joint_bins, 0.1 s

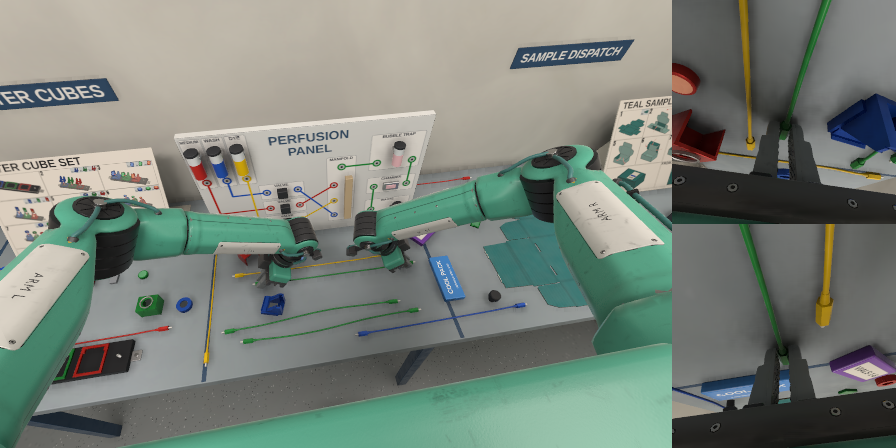R joints 73 27 -120 85 -118 85 -18, 554 -282 20, 0 -58 -82, 100 -1 1, 10. L joints 72 8 -118 72 -110 89 -15, 559 116 19, 0 56 -83, -100 1 1, 10. Torso joints 776. Base. Camera 132 -14 761, 62 -10 -78, -17 -99 0

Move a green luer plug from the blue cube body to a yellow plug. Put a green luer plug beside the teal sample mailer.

132 130 129 135 129 132 128 1 132 130 130 134 131 132 130 1 128 128 128 128
